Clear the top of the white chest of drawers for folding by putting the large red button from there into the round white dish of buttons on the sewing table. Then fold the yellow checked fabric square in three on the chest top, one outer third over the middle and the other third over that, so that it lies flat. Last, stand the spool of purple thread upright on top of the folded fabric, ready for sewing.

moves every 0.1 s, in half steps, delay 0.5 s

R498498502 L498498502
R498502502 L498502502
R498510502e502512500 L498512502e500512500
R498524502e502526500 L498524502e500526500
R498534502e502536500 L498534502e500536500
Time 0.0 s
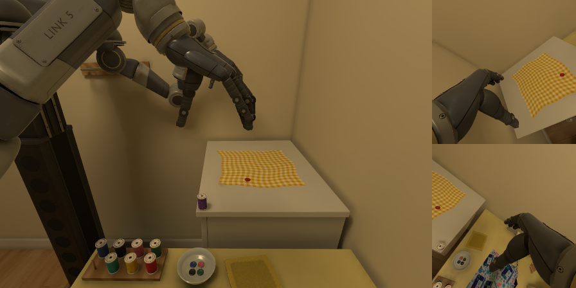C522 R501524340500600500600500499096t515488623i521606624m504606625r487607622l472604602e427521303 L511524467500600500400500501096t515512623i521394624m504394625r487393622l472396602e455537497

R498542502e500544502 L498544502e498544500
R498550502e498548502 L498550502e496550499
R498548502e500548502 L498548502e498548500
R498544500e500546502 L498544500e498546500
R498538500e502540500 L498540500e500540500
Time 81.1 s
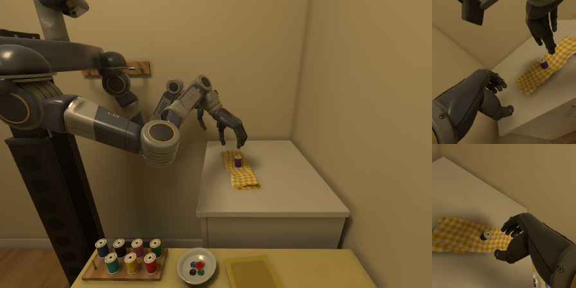C522 R516573433500600500597500476046t514516625i521577625m504577626r487578621l473580610e466546366 L495570476521598500402521504045t515484624i521423625m504423625r487423621l473421609e420591481

hold
hold
hold
hold
hold
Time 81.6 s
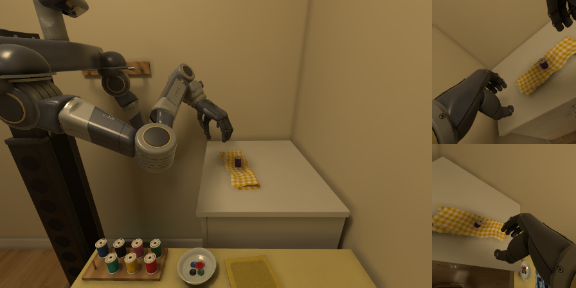C522 R502563425500600501597500476046t514516625i521577625m504577626r487578621l473580610e466546361 L495570476521598500402521504045t515484624i521423625m504423625r487423621l473421609e420591481

hold
hold
hold
hold
hold
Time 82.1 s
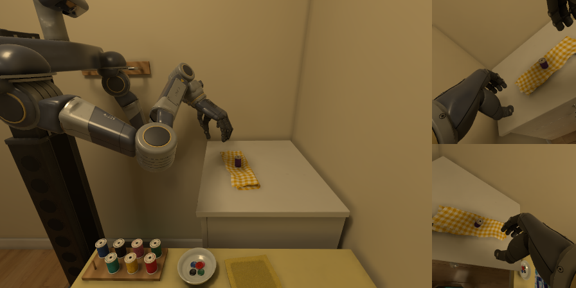C522 R502563425500600500597500476046t514516625i521577625m504577626r487578621l473580610e466546361 L495570476521598500402521504045t515484624i521423625m504423625r487423621l473421609e420591481

hold
hold
hold
hold
hold
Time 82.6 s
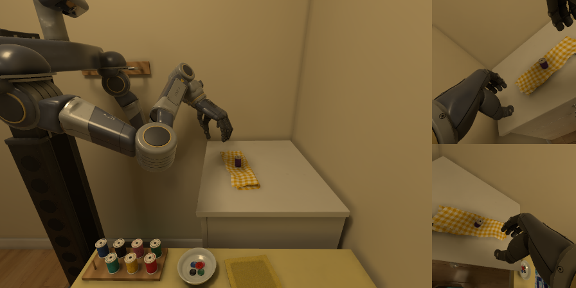C522 R502563425500600500597500476046t514516625i521577625m504577626r487578621l473580610e466546361 L495570476521598500402521504045t515484624i521423625m504423625r487423621l473421609e420591481

done
